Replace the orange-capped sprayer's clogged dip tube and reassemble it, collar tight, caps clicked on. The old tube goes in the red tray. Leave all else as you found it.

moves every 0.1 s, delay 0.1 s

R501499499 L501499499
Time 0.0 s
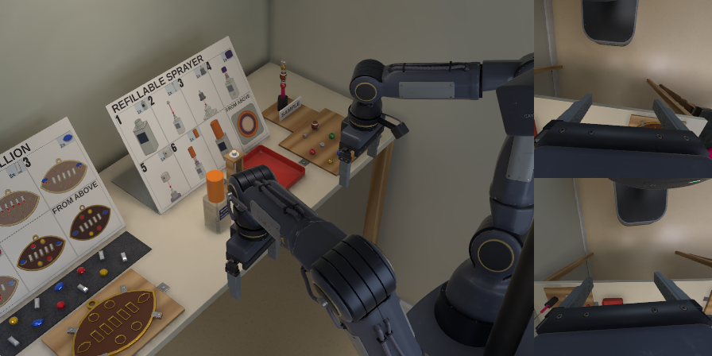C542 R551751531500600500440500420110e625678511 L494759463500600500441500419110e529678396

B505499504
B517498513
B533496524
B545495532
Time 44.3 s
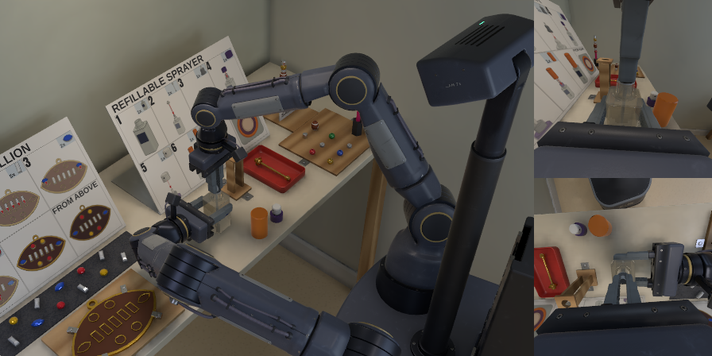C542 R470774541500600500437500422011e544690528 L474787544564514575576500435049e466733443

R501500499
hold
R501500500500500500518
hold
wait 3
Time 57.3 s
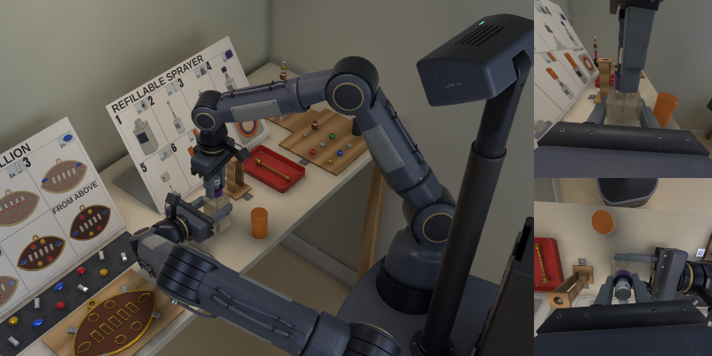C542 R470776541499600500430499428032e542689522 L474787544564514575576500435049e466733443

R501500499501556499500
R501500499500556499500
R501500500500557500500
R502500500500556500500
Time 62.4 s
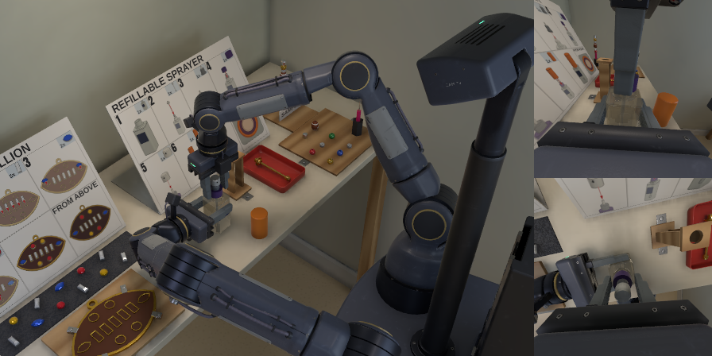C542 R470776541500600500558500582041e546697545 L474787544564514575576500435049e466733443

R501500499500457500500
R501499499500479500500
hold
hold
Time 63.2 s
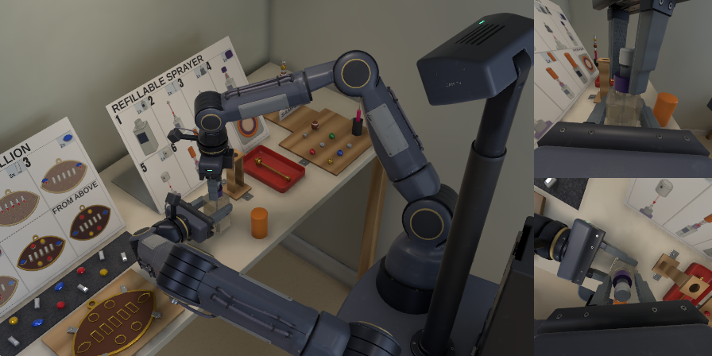C542 R470776541500600500512500599041e547698547 L474787544564514575576500435049e466733443

hold
hold
R501500500500513500500
R501500499500535500500
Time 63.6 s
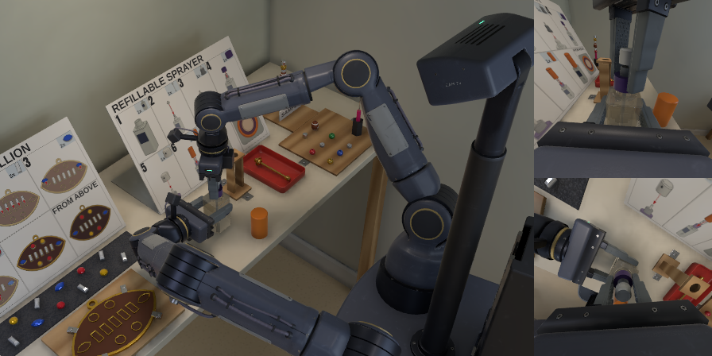C542 R470776540500600500519500598032e547698546 L474787544564514575576500435049e466733443

R501500499500550500500
R501500499500556500500
R501500499500555500500
R501500499500555500500
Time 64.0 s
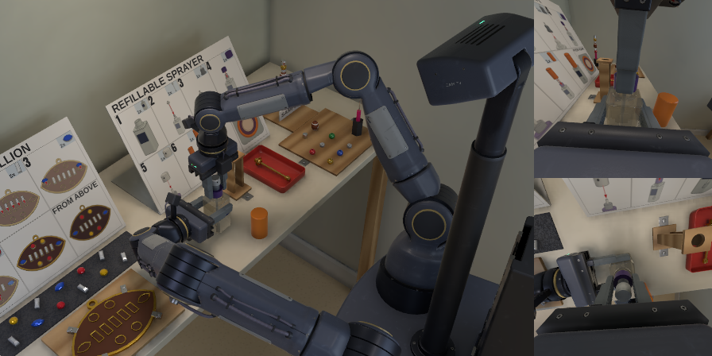C542 R470776540500600500582500557032e546695542 L474787544564514575576500435049e466733443

R501500499500557500500
R501500499500557500500
R501500499500556500500
R501500500500557500500
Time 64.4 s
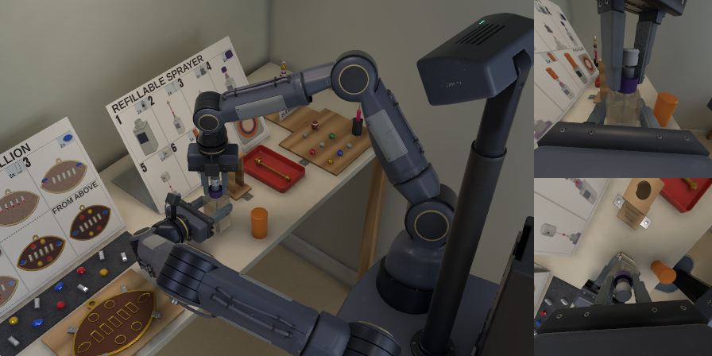C542 R470776540500600500597500476032e545693537 L474787544564514575576500435049e466733443

R501500500500556500500
R501500500500555500500
R501500499501556500500
R501500499501557500500
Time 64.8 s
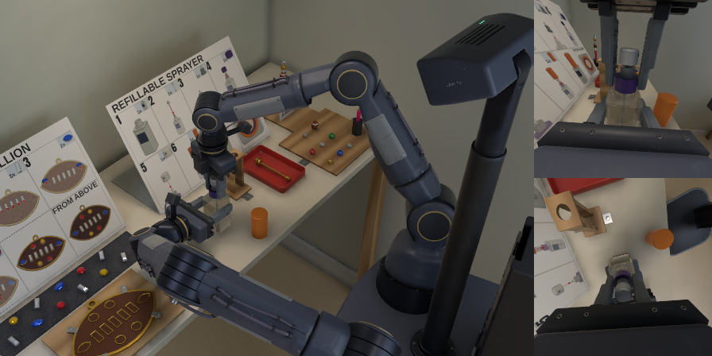C542 R471776540500600500547500412032e544691532 L474787544564514575576500435049e466733443

R501500500501556500500e494498483
R501500500500557500500
R501500500501556500500
R501500500501557500500
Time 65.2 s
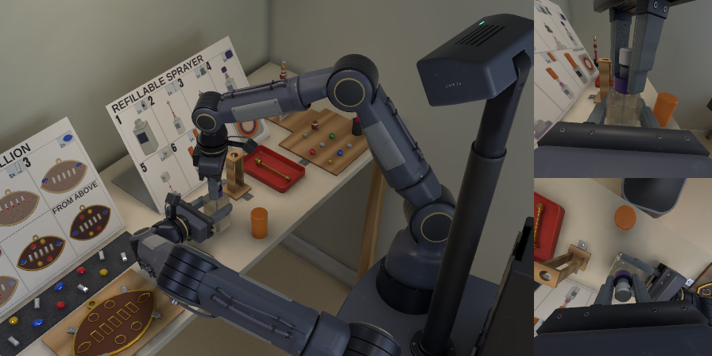C542 R470776540500600500466500406032e543690525 L474787544564514575576500435049e466733443

R501500500501556500500
R501500500500556500500
R501500500500556500500
R501500500501557499500
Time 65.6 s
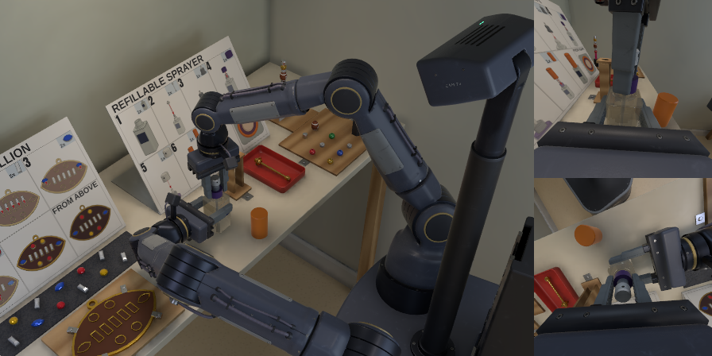C542 R470776540499600500412499452032e542689521 L474787544564514575576500435049e466733443

R501500500501556499500
R501500500500555499500
R501500500500555500500
R501500500501555500500
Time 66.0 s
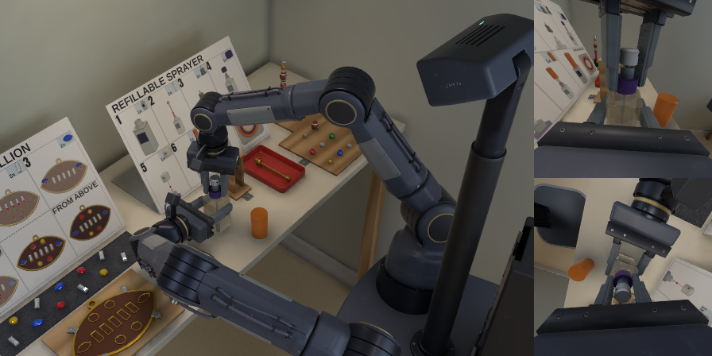C542 R470776540499600500410500543032e539689513 L474787544564514575576499435049e466733443

R501501499500557499500
R501501500500555499500e489507481
R502500500500556500500
R502501499500556500500
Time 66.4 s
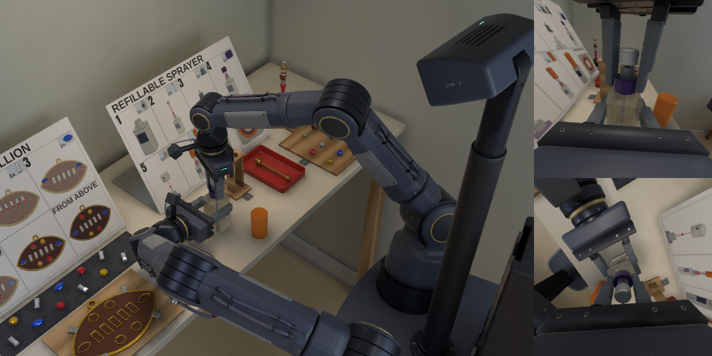C542 R470776540499600500472500596032e536691504 L474787544564514575576500435049e466733443

R501501500500550499500
R501501499500539499500
R501500499500528500500
R502500500500521500500e494506491
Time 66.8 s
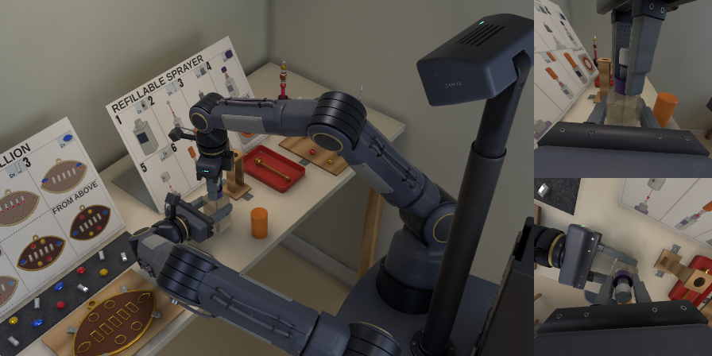C542 R470776540500600500531500595032e533693499 L474787544565514575575500434049e466733443

R502500500500513500500
hold
hold
R501500500500507500500e493507492
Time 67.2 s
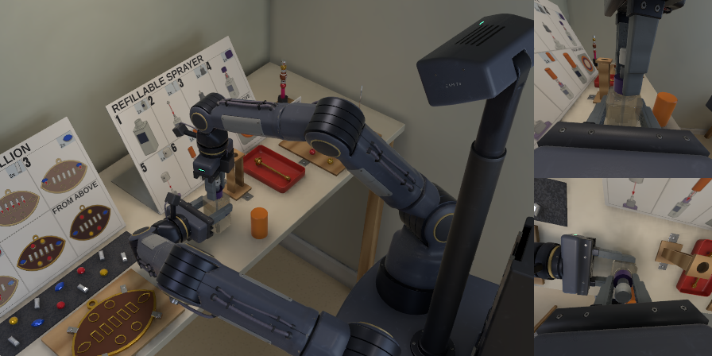C542 R471776540500600500541500591032e532694497 L474787544565514575575500434049e466733443

R501500500500511500500e491510487
R500500500501508500500
hold
R501500500
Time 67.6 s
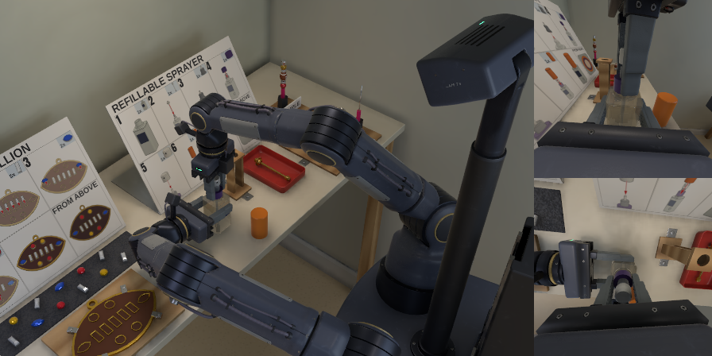C542 R470776540500600500550500587032e530696494 L474787544565514575576500435049e466733443

R501500500500501500490
hold
R501500500500502500500 L501499500500499500500
R502501500500507500500e490512487
R502501500500511500500e484521477
R501500500500508500500e487518483
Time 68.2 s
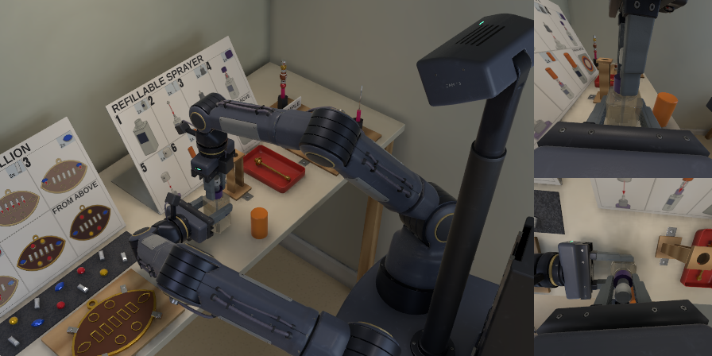C542 R471776540500600500555500583032e527700489 L474787544565514575576500435049e466733443

hold
hold
hold
R501500500501501500510
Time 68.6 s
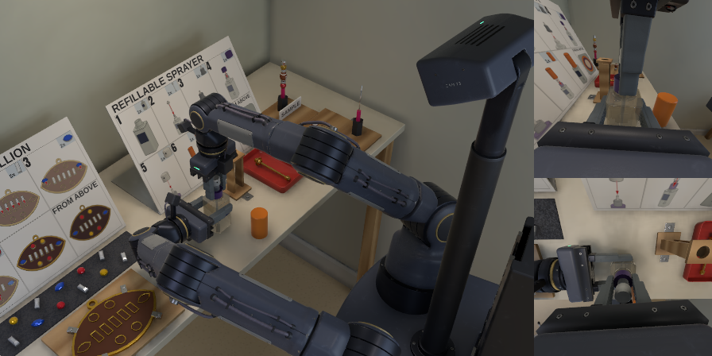C542 R470776540500600500559500581031e526702487 L474787544565514575576500435049e466733443

hold
hold
hold
hold
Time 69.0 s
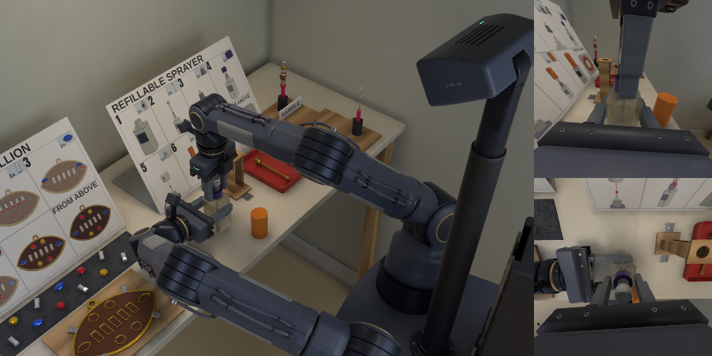C542 R470777540500600500559500581041e526702487 L474787544564514575576500435049e466733443

hold
R501499500500489500500
R501499500500468500500
R501499500499453500500
R501500499499447500500
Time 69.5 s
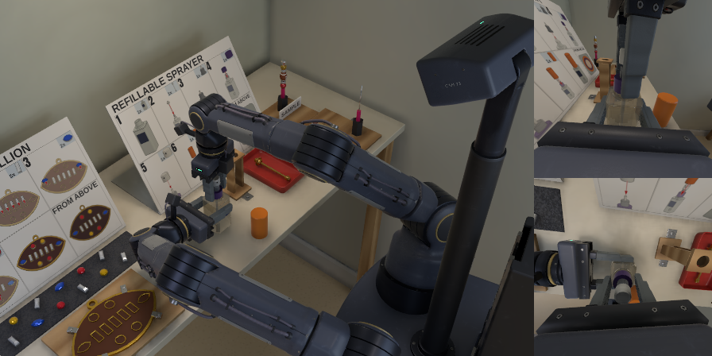C542 R470777540500600501532499595041e528699490 L474787544564514575576500435049e466733443

R501499499500447501500
R501499500500447501500
R501499500500447500500e505493514
R501499500500448500500
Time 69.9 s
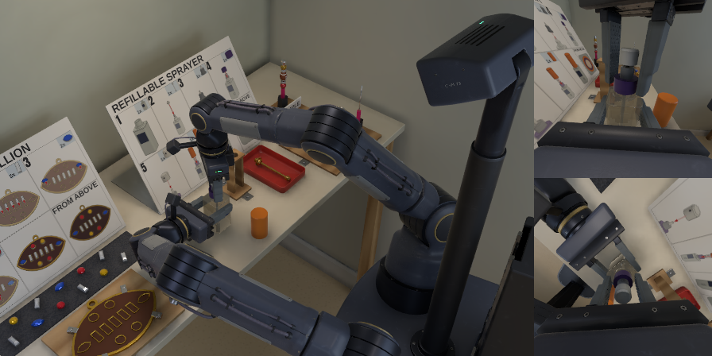C542 R470777540500600500454500589041e532695496 L474787544564514575576500435049e466733443

R501499499500460500500
R501499500500480500500
R501499499500495500500
hold
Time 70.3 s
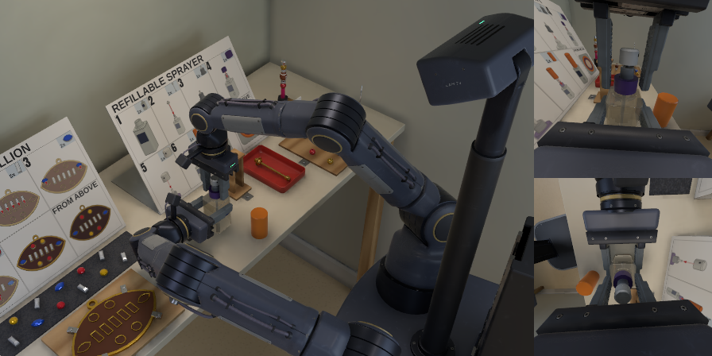C542 R470777540500600500420500559041e533693499 L474787544564514575576500435049e466733443

R501499500500500500483
hold
hold
R502500499
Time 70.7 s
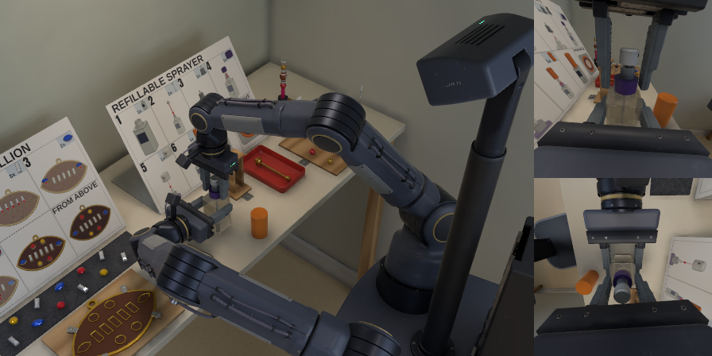C542 R470777541500600500419500559041e533693499 L474787544564514575576500435049e466733443

hold
hold
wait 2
R501499500500503500490
R501499500500509500500
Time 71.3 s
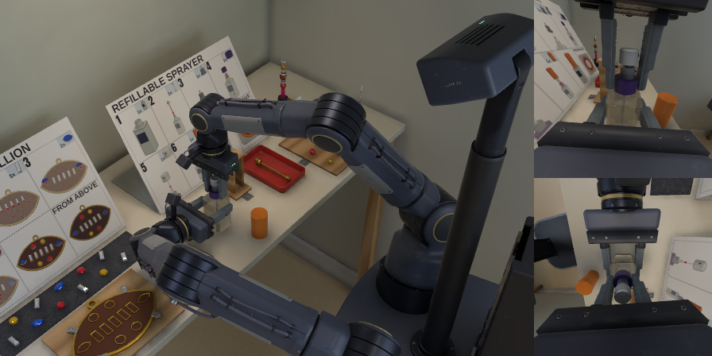C542 R471777540500600500420500560031e533693499 L474787544565514575576500435049e466733443

R501499500500511500500
hold
hold
R501500500500502501515
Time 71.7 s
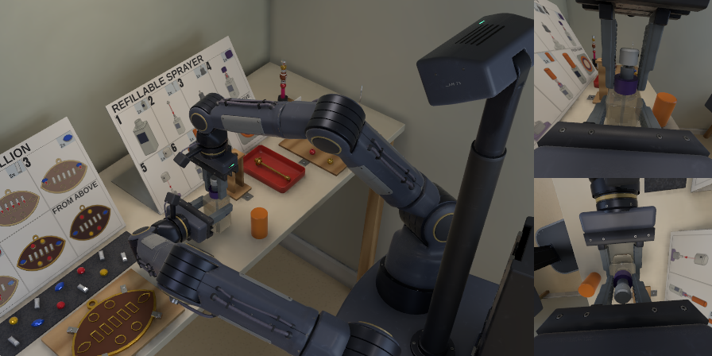C542 R471777540500600500425500566031e533693499 L474787544566514574575500434049e466733444

hold
hold
R500499500500502500500
hold
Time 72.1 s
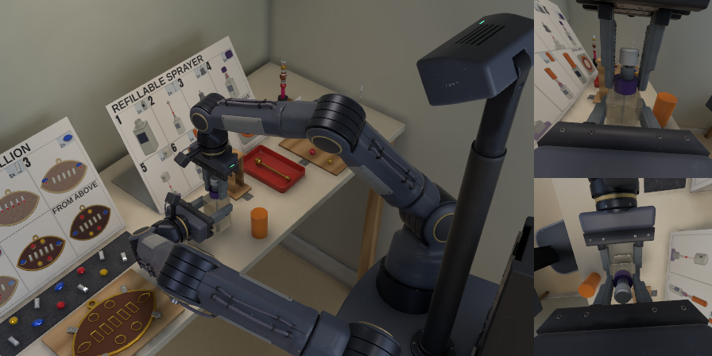C542 R471777541500600500425500566041e533693499 L474787544565514575576500435049e466733443

R501499499
R501498499
R501488499500502500500
R501476500500503500500
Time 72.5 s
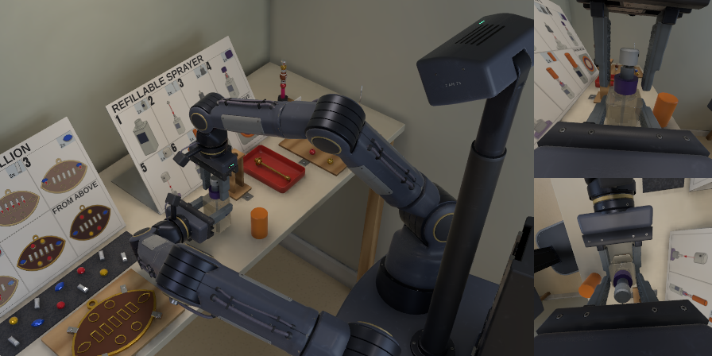C542 R470775540500600500426500568046e533693499 L474787544564514575576500435049e466733443

R502466499500503500500
R504463499500504500512
R515469496500505500500
R528481493500505500500e523485489
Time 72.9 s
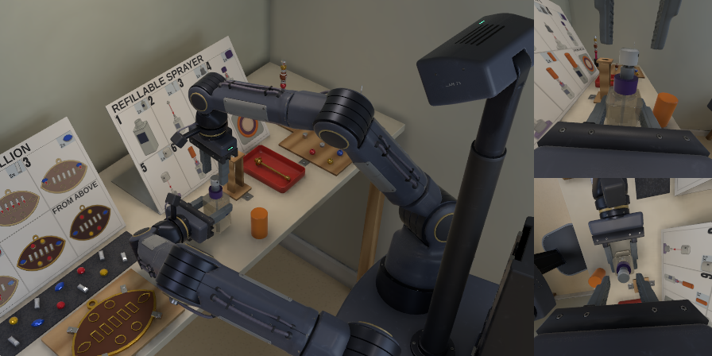C542 R473761540500600500431500572056e539689498 L473787544564514575576500435049e466733443

R541492489500505500500
R548502487500506500500
R544517488500506500500
R534532491500507499500
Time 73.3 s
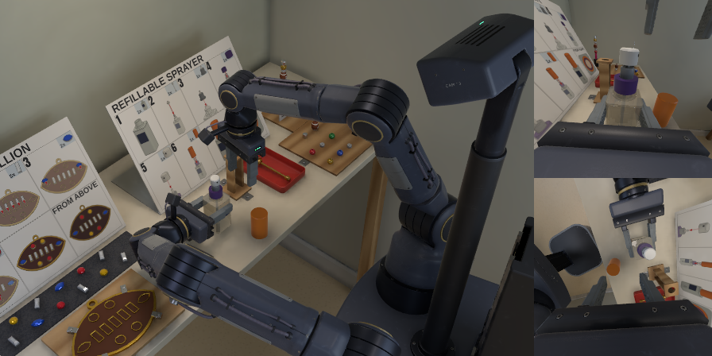C542 R491762535499600500437499578058e554681493 L474787544564514575576500435049e466733443

R519543495500507499500
R508546497500505500500
R503538499500504500500
R502526500501503500500
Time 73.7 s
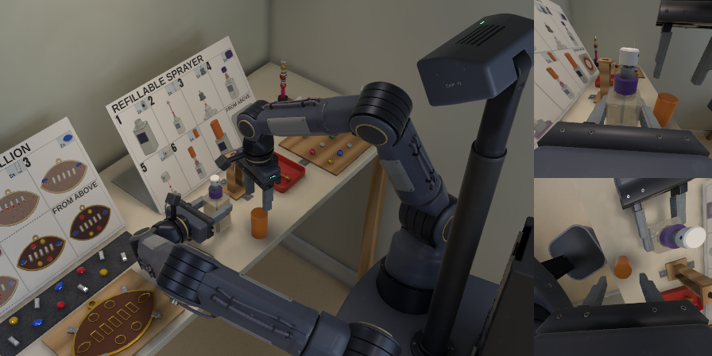C542 R496780534500600500444500583058e549683491 L473787544564514575576500435049e466733443

R502512500
R501503499
hold
hold
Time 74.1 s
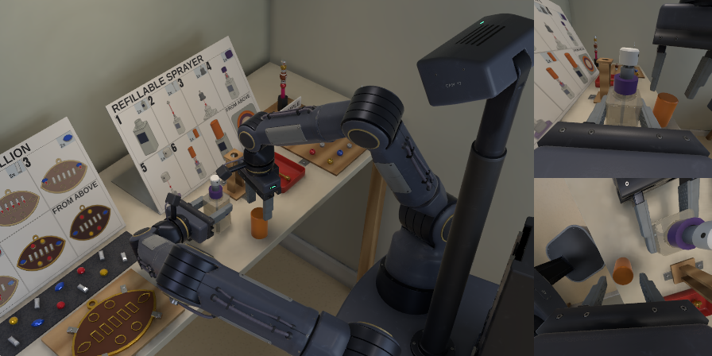C542 R496784534500600501445499583058e548684491 L474787544564514575576500435049e466733443

R501499500
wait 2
R501510500
R501521500
R501524500
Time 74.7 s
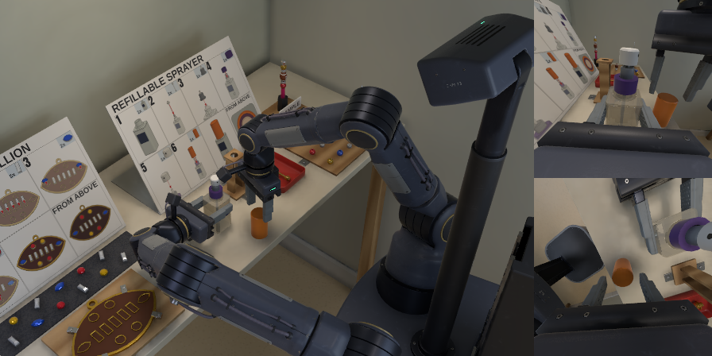C542 R496788534500600501445499583058e545685491 L474787544564514575576500435049e466733443

R501521500
R501512499
hold
hold
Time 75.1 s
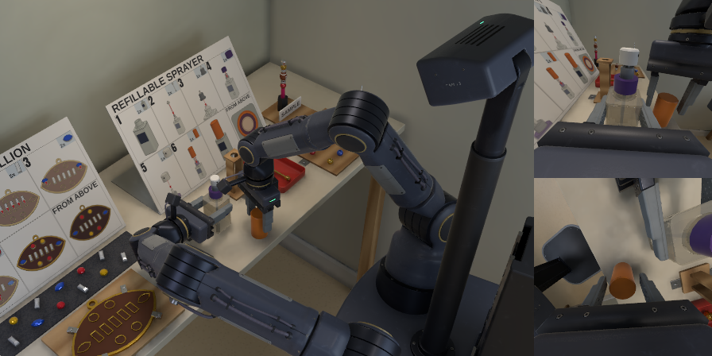C542 R496794534500600501445499583058e542687492 L474787544564514575576500435049e466733443

R501499500500500500460
R501499500500500500460
R501499500500500500460
R501499499500500500460
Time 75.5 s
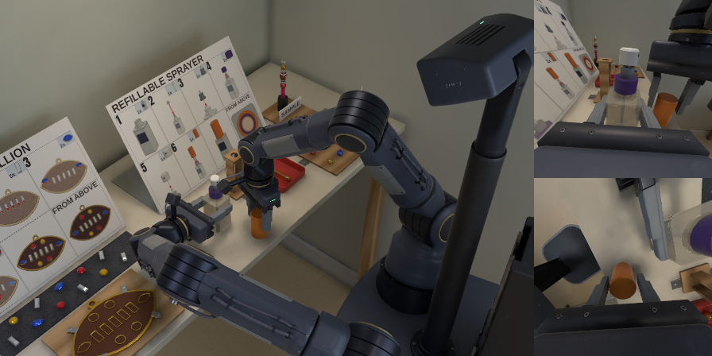C542 R496794534500600501445500583040e542687492 L474787544564514575576500435049e466733443

R501500499500500500490
R501500500500500500490
R501498500500500500490
R501488500500500500490
R501476500
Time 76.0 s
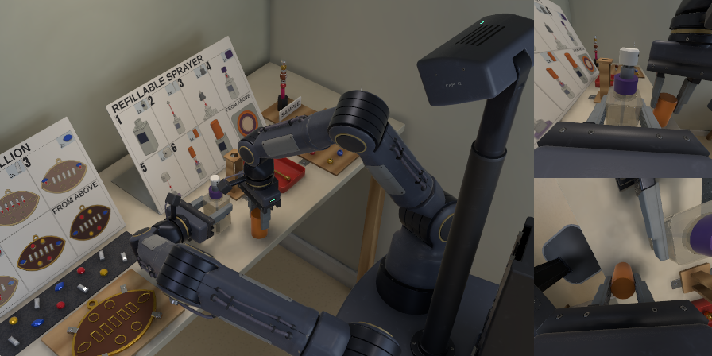C542 R496793534500600500445500583038e543686492 L474787544564514575576500435049e466733443

R500461500
R500451500e521489494
R501446499e522490495
R499445500e519491499
